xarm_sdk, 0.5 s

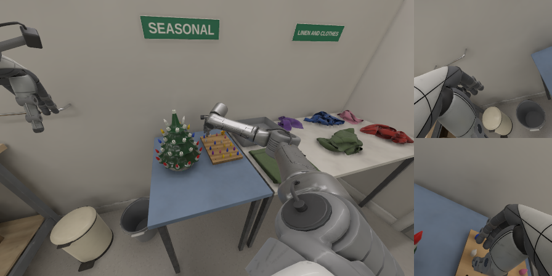R 758 -535 112, 10 13 -99, 88 -47 3, 23, tips 15 31 134, 25 71 135, 7 70 135, -11 43 71. L 629 72 443, 0 0 -100, -100 0 0, 104, tips 9 10 133, 25 -112 135, 6 -113 135, -11 -113 131. Base. Head -37 33. Camera 127 -56 591, 66 -51 -55, -61 -80 0
right.set_servo_cartesian([758.3, -535.5, 111.6, 178.4, -9.3, 62.2])
right.set_gripper_position(186)
right.move_thumb(15.4, 31.4, 133.9)
right.move_index(25.3, 70.5, 135.1)
right.move_middle(6.8, 69.9, 135.3)
right.move_ring(-10.6, 43.4, 71.4)
left.set_servo_cartesian([628.7, 72.1, 443.4, 179.9, 0.1, -90.0])
left.set_gripper_position(850)
left.move_thumb(8.8, 9.9, 133.1)
left.move_index(24.9, -112.5, 134.8)
left.move_middle(6.5, -112.6, 135.3)
left.move_ring(-11.4, -113.2, 131.3)
base.move(0.0, 0.0, 0.0)
head.move(-37.3, 32.9)

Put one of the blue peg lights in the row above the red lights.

right.set_servo_cartesian([831.5, -571.5, 82.4, 179.9, -0.1, 69.5])
right.set_gripper_position(191)
right.move_thumb(15.6, 31.5, 134.0)
right.move_index(25.2, 70.9, 135.3)
right.move_middle(6.8, 70.6, 134.6)
right.move_ring(-10.5, 43.4, 71.5)
left.set_servo_cartesian([629.2, 72.5, 443.1, 179.9, 0.1, -90.0])
